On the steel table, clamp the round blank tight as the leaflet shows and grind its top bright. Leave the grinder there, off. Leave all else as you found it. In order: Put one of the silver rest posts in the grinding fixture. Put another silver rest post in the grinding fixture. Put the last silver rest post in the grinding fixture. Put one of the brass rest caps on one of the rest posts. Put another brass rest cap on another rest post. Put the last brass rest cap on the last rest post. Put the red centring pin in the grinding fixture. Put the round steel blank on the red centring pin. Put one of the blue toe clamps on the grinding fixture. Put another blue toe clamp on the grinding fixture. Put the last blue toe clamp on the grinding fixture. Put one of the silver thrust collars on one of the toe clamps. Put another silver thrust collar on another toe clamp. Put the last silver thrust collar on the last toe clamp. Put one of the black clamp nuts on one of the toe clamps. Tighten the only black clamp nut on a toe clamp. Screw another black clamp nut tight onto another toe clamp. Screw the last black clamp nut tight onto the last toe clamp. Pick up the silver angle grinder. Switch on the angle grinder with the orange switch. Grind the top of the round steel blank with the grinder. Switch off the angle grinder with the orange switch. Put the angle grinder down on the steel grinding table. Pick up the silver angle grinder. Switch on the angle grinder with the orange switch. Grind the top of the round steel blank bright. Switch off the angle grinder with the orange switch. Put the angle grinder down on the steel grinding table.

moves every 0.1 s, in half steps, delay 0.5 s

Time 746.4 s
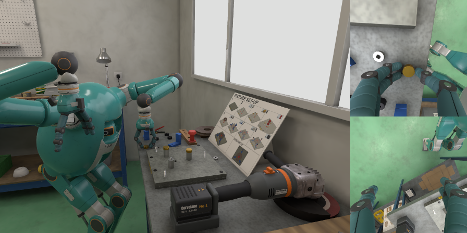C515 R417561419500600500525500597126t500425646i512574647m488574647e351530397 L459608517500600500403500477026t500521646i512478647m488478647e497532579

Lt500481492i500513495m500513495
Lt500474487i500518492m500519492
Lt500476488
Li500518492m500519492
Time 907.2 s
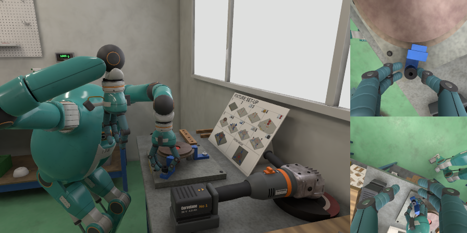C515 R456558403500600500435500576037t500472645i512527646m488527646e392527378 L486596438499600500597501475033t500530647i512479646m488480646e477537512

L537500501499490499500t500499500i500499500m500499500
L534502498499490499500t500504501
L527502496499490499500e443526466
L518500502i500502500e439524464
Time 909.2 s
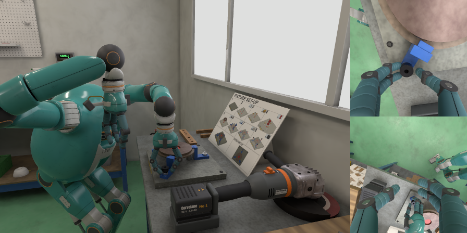C515 R456558403500600500435500576037t500472645i512527646m488527646e391527378 L489597435501600500600499501027t500523645i512479646m488479646e472538507

L503500500501488499500i500503499
L501500501500478500500i500503499
L501498501500474500500i500502499
L501498499500476500500t500497500i500501500m500503500
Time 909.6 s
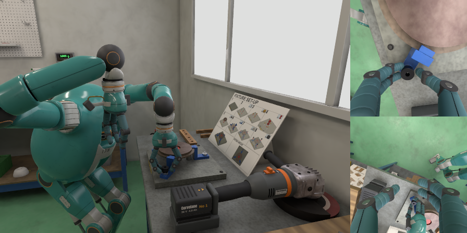C515 R456558403500600500435500576037t500472645i512527646m488527646e391527378 L489598436501600500600499501025t500523645i512483646m488479646e474537509

L501498499500484500500t500496501i500499501m500504501
Li500499501
Lt500496500m500499500
Lt500494500
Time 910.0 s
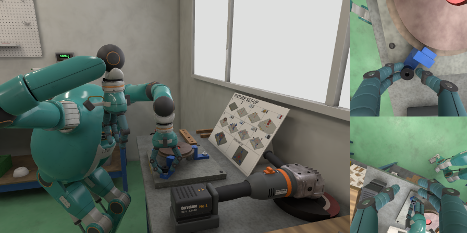C515 R456558403500600500435500576037t500472645i512527646m488527646e391527378 L489597436501600500599499512025t500523645i512482646m488479646e474537509

Lt500494500
Lt500499499i500502499m500502499
Lt500491496i500510497m500510497
Lt500482491i500517494m500518494
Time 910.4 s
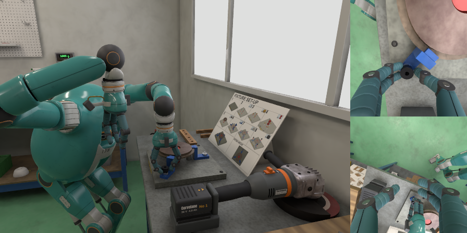C515 R456558403500600500435500576037t500472645i512527646m488527646e391527378 L489597436501600501598499521022t500519646i512480647m488480647e474537508

Lt500476487i500521492m500521492
L500500500500504500500t500481491i500516494m500515495
L500500500500526500500t500484492i500514495m500513495
L499500501500552500500t500484493m500513496
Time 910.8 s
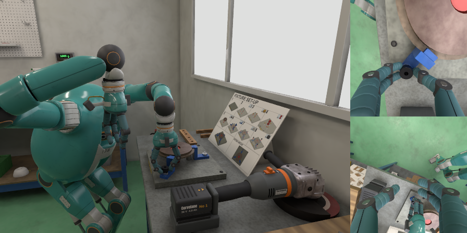C515 R456558403500600500435500576037t500472645i512527646m488527646e391527378 L490597436501600501598499521021t500517646i512479647m488478647e474537508

L499500501500570500500
L499500501500578500500t500482492m500514495
L499500501500582500500t500480490i500516494m500516494
L500500503500580500500t500477488i500517493m500518493
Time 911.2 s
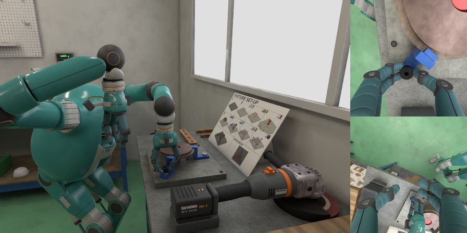C515 R456558403500600500435500576037t500472645i512527646m488527646e391527378 L490597436501600501598499517017t500515645i512482646m488481646e474537508

L500498503500574500500t500476488i500518493m500519493
L501498504500564500500
L500498506500538500500
hold
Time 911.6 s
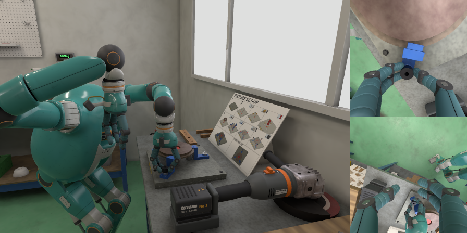C515 R456558403500600500435500576037t500472645i512527646m488527646e391527378 L489597435501600500591499458017t500516645i512482646m488481646e474538509

hold
Lt500481491i500513495m500513495
Lt500493498i500504499m500505499
Lt500501500i500499500m500499500
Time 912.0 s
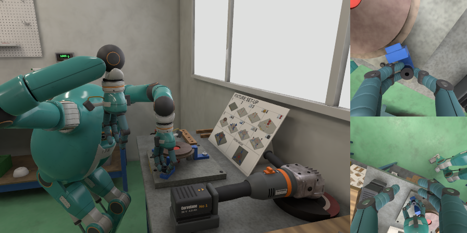C515 R456558403500600500435500576037t500472645i512527646m488527646e391527378 L489597435501600499564499423016t500516645i512483646m488482646e475539509

Lt500502500i500498500m500498500
L503500503t500502499i500496500m500497500
Lt500501499m500497500
Li500498500
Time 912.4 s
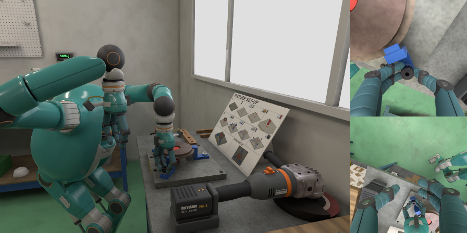C515 R456558403500600500435500576037t500472645i512527646m488527646e391527378 L489597435501600499563499423017t500517645i512483646m488482646e475539509

hold
L499498501m500501500
L499488501
L500478500
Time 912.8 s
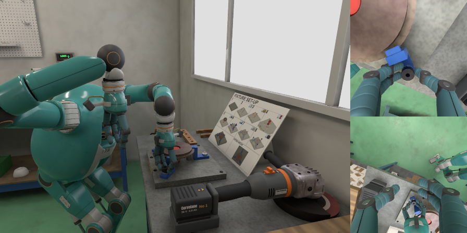C515 R456558403500600500435500576037t500472645i512527646m488527646e391527378 L490597436501600499563499423023t500520645i512481646m488479646e475538509

L500472500
L499474499
L500484500t500502500i500499500
L500496500
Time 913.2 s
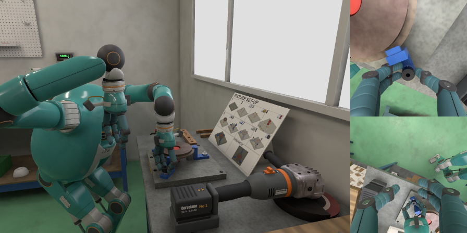C515 R456558403500600500435500576037t500472645i512527646m488527646e391527378 L489596436501600499564499423025t500521645i512480646m488478646e475538510

Lm500499500
hold
hold
L499500499500502500500i500499500
